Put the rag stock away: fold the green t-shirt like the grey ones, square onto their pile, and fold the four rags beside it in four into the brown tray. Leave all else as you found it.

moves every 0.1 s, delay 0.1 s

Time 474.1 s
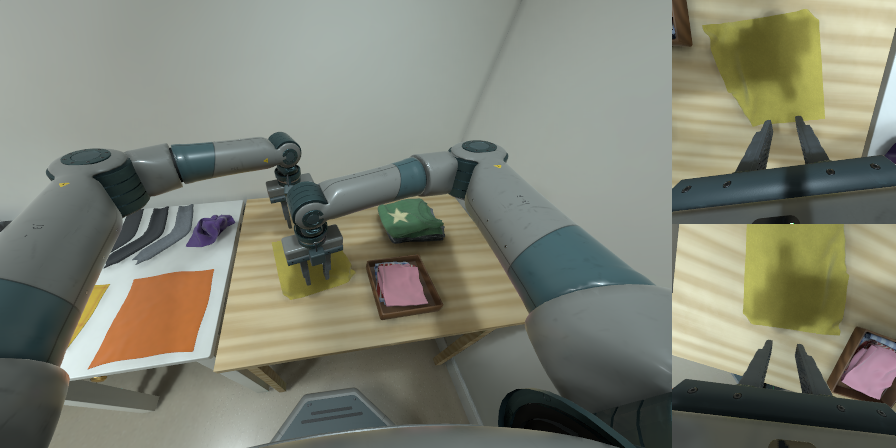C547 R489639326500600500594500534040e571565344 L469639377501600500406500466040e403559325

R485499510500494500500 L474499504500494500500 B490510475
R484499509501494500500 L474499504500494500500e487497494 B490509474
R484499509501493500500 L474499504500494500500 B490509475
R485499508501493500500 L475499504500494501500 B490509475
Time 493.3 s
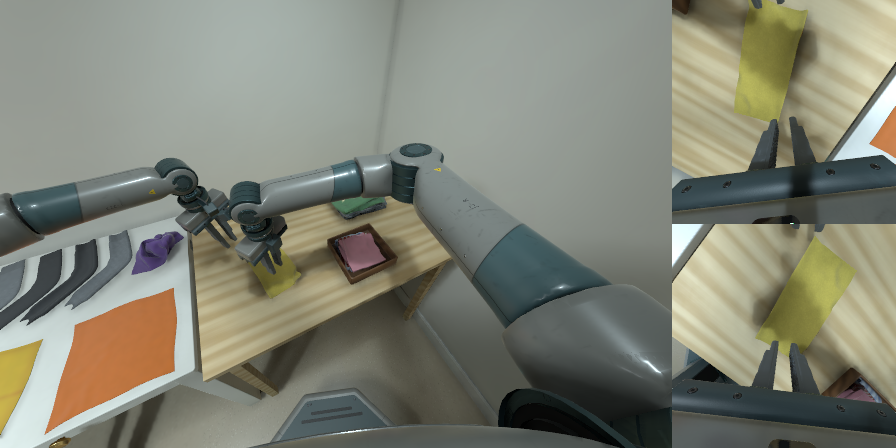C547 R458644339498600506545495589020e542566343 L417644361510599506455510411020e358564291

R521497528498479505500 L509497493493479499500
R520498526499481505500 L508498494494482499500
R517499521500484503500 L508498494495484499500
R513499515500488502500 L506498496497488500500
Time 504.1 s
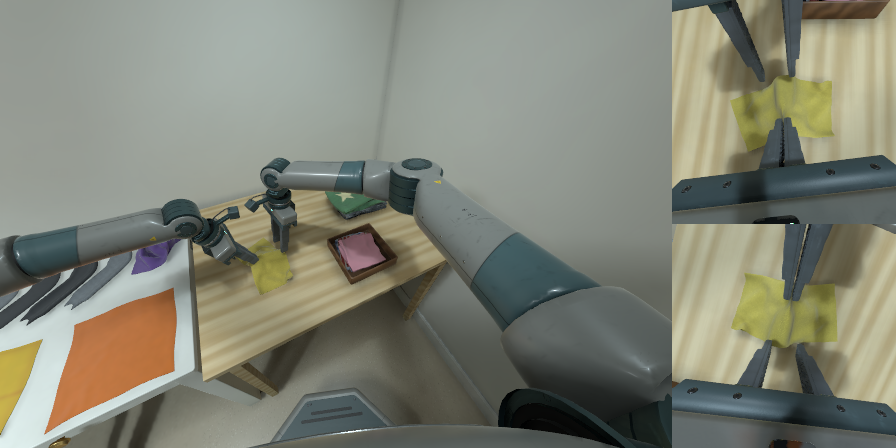C547 R455652365487599490439500579042e544573342 L437653351530593523560500420003e353575281

R499506499
R499508499500499501500
R498510499 L502499500
R498511498500499501500
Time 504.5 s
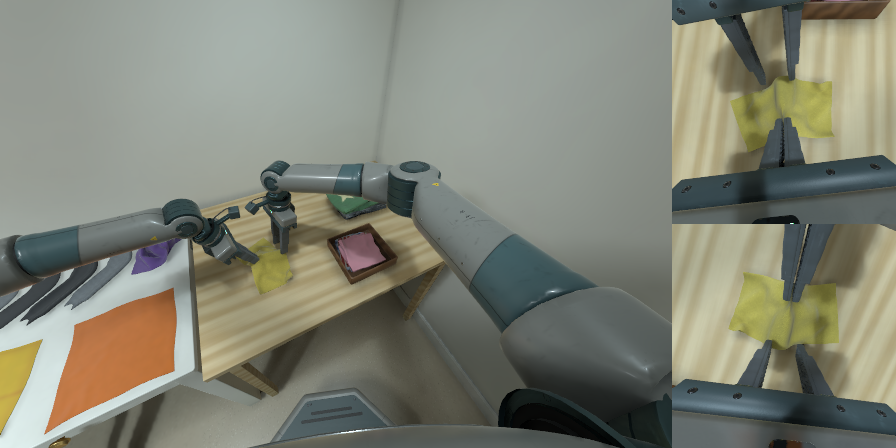C547 R455655365486598489439500579042e543575342 L437653351529593523560500420003e353575282

R497512499499499501500 L503500500
R497513499 L502500500
R497512498499499501500 L502500500
R498510498500499501500
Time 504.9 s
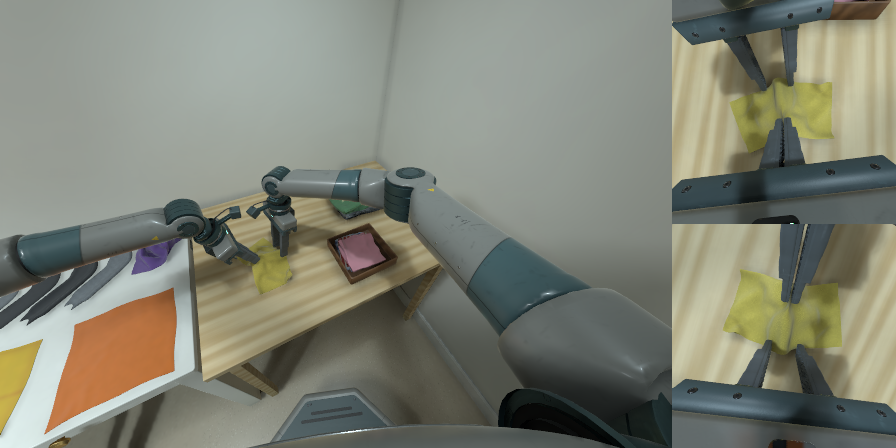C547 R453659364486598488438500578042e541578341 L438653351529593523560500420003e354575282

R499508499 L502499500
R500506499
hold
R500501499
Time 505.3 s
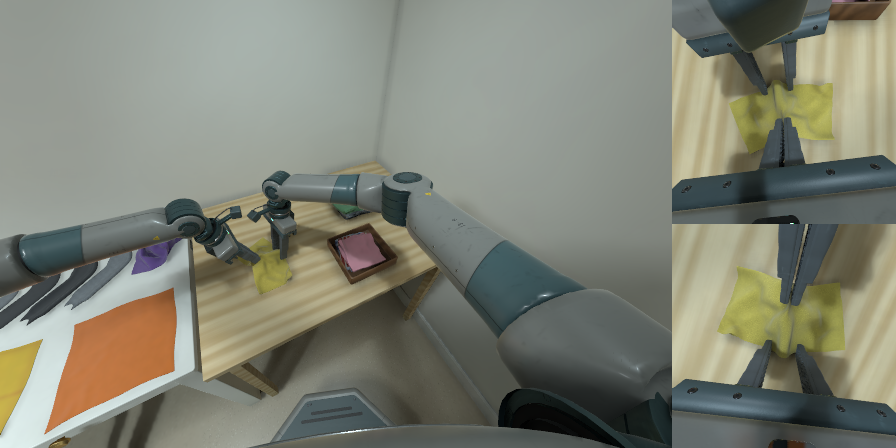C547 R453663364485598488437500578042e540580340 L438653351530593523560500420003e354575282

hold
hold
hold
R501499499500500500494
hold
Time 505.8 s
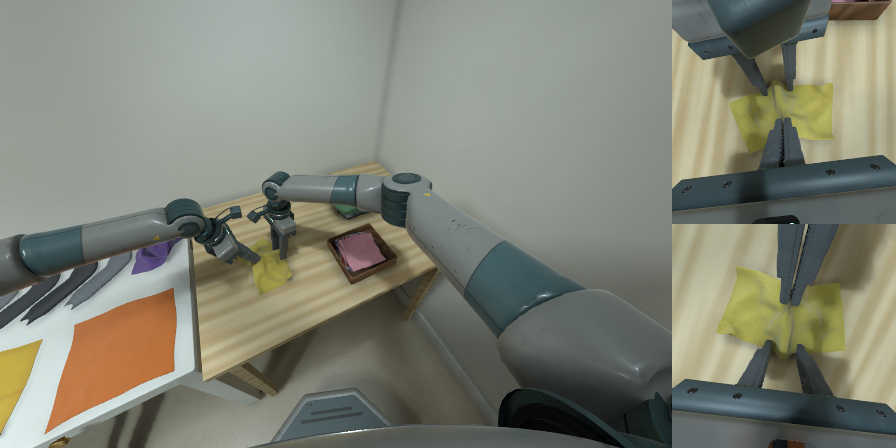C547 R452663364485598488437500578042e540580340 L438653351530593523560500420003e354575282

R501499499500500500494
hold
R502499499500500501494
hold
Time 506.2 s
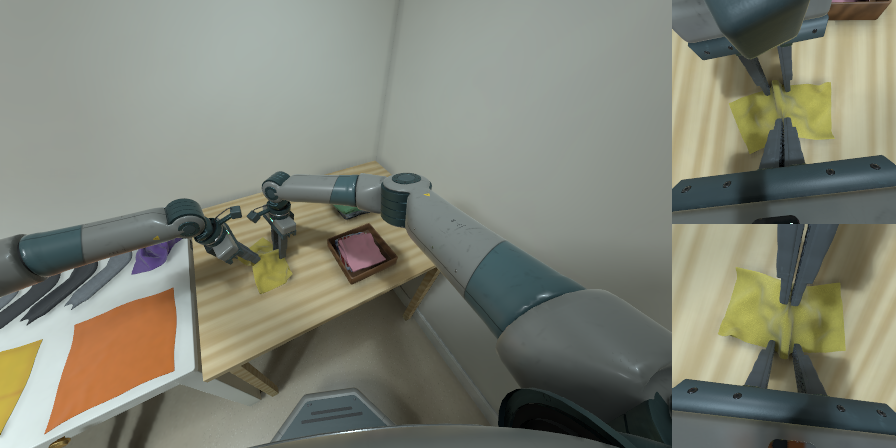C547 R452663364485598488437500578031e540581340 L438653351529593523560500420003e354575282

R502499499500500500494
hold
R500499499500500500494
hold
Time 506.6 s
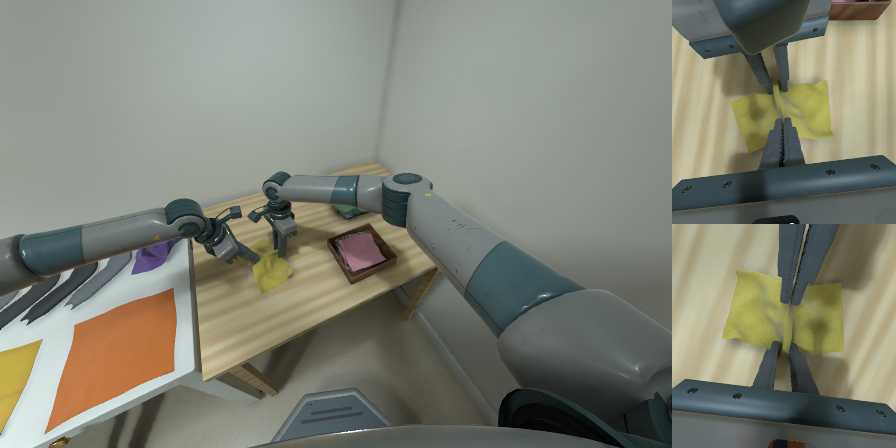C547 R453663364485598488437500578019e540581340 L438653351529593523560500420003e354575282

R501499499500500500495
hold
R501498499500500500497
hold
